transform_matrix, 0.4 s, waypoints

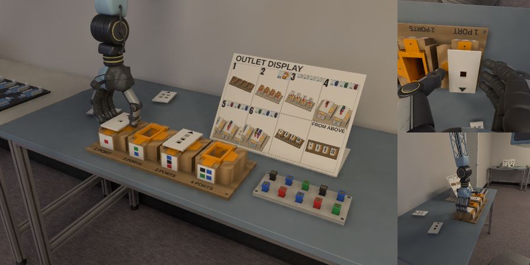R 483 101 92, 1 -1 -100, -23 97 -1, 81, tips 0 -54 176, 30 51 178, 0 51 178, -30 51 178. Camera -120 -791 577, 66 60 -46, 68 -74 1
matrix: -0.974 -0.227 0.009 0.483 -0.227 0.974 -0.013 0.101 -0.006 -0.014 -1.000 0.092; gripper: 0.081; thumb: 0.000 -0.054 0.176; index: 0.030 0.051 0.178; middle: 0.000 0.051 0.178; ring: -0.030 0.051 0.178

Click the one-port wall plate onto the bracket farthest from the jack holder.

matrix: -0.974 -0.227 0.009 0.485 -0.227 0.974 -0.013 0.093 -0.006 -0.014 -1.000 0.109; gripper: 0.082
